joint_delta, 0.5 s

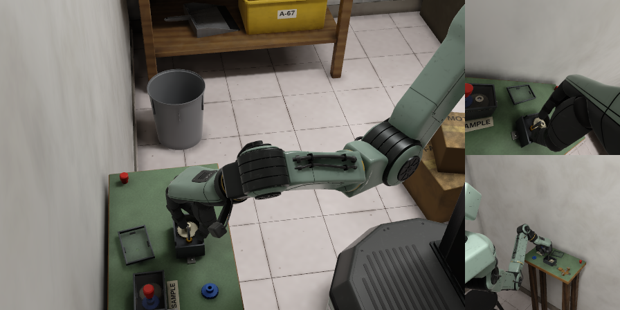R joints -24 36 85 -41 -102 57, 718 143 77, 5 -7 -100, 66 -74 8, 9, tips 19 36 149, 21 76 150, 8 53 86, -13 48 79. Torso joints 549. Base. Camera 784 837 932, -15 -70 -69, -98 21 0

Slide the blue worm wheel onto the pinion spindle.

R432534440526464580501t500500500i500501500m499500503r500500501 B500500500
